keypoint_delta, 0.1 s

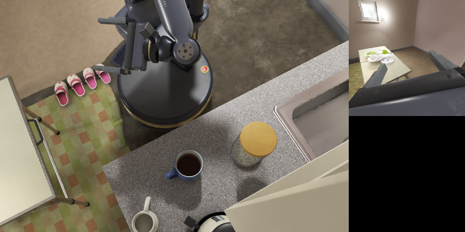R -204 671 428, -99 7 15, 12 -34 93, 110. Camera 992, -2 94 33, 100 2 0

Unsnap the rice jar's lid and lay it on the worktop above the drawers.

R500500500
